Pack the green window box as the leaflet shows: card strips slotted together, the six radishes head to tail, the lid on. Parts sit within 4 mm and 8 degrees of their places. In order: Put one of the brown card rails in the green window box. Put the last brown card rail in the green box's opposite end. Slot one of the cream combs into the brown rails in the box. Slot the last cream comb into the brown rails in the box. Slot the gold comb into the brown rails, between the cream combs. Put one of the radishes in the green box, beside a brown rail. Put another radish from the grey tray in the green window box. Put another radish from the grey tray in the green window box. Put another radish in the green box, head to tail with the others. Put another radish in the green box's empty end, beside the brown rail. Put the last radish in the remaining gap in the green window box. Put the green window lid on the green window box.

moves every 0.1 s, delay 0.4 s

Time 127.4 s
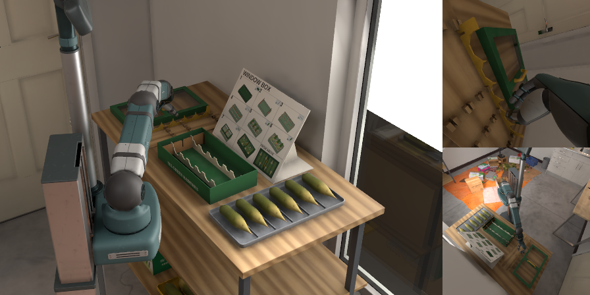C532 R455810815547583528448501585012t515533624i523561625m506561625e441736693

hold
hold
hold
R500500501
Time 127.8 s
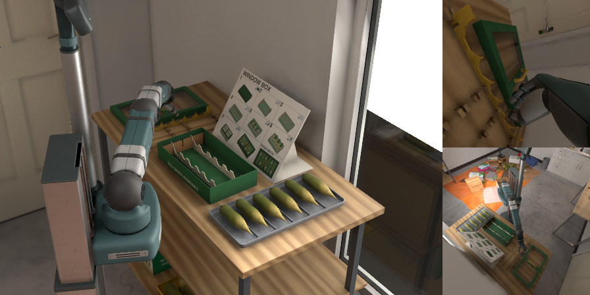C532 R455812818548583530447500585012t515533624i523561625m506561625e441744695

hold
hold
R500499500
hold
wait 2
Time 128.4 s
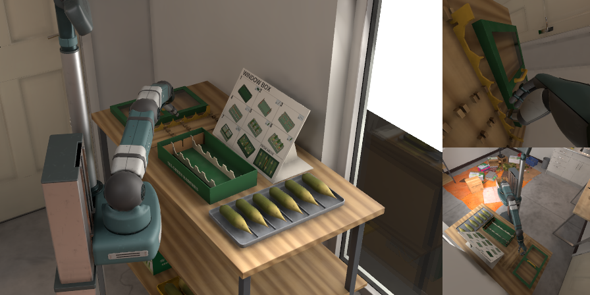C532 R455812819548583530447500585012t515533624i523561625m506561625e441744695

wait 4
R495503499500501502500
R490506498500501503500
R490510498500501503500
R493512499
R497515499
R499516500
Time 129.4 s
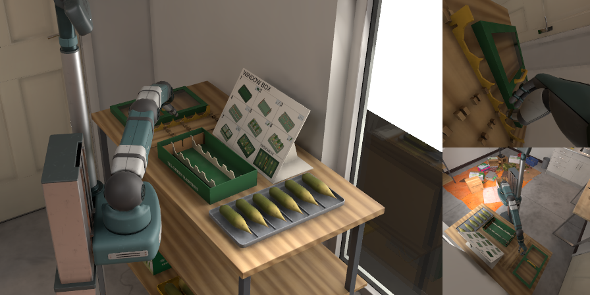C532 R454813819547584529448499585012t515533624i523561625m506561625e441744695

R500516500
R500514500
R500509499
hold
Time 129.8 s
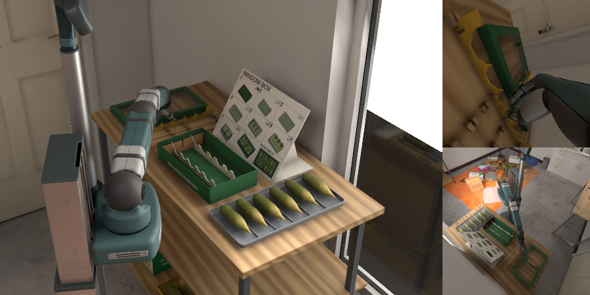C532 R451819818545584529448498586012t515533624i523561625m506561625e440746696

hold
hold
Rt501506500i498497500m499496500
hold
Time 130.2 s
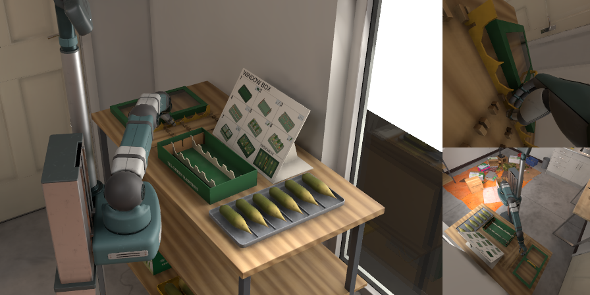C532 R451824818545584529448498586012t515533624i523561625m506561625e440750696

Rt501506499i499497500m499496499
Rt501506498i500496499m499495498
Rt501506499i500495499m499495499
Rt500507499i499495499m499496499
Ri499495499m500495499
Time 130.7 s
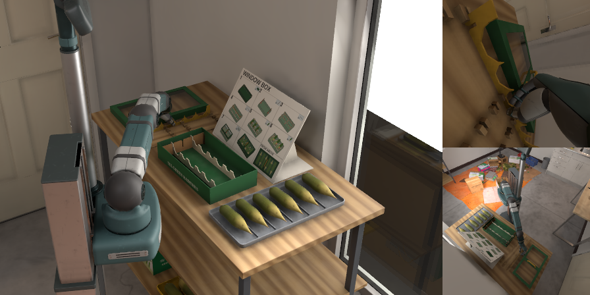C532 R451824818545584529448498586005t516538624i521558625m505557625e440750696

Rt500510497i499494498m500494498
Rt501511496i499493497m500494497
Rt500511496m501494496
Rt500512495i500493497
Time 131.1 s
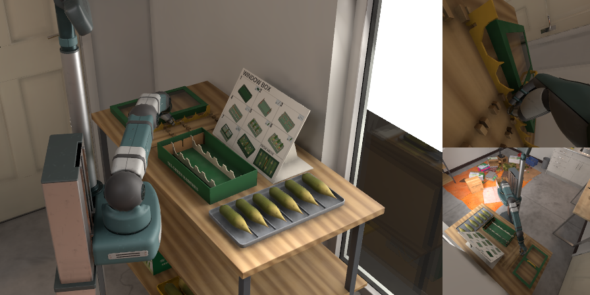C532 R451824818545584529448498586000t516540624i521555625m504555625e440750696

Rt501513495m501493496
R500499500499500500500
R499495501496499499500
R499490501493497498500
R500483500494498498500
R500478499
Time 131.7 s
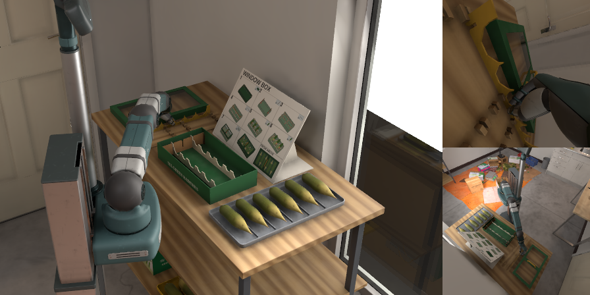C532 R451824818545584529448498586000t515540624i521553624m505554624e440750696

R501479500500500500500
R500486500
R500494500
hold
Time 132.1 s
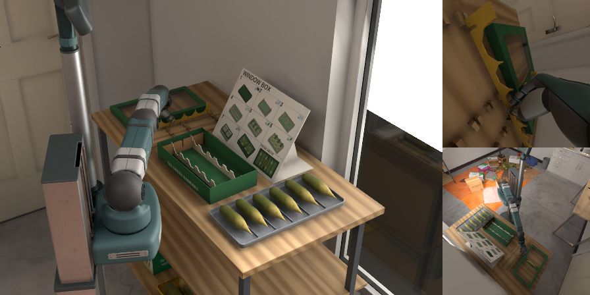C532 R451820818546585524446506584000t516540624i521554624m504553624e440754697

hold
hold
R499487492
R496475481
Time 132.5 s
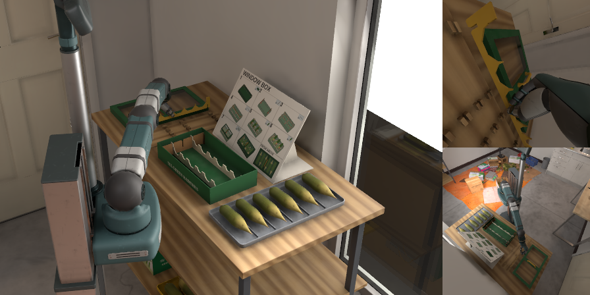C532 R451813819546585524446506584000t516540624i521554624m504553624e440750696

R493472467
R490479456500499500500
R489482448
R488481442499499500500
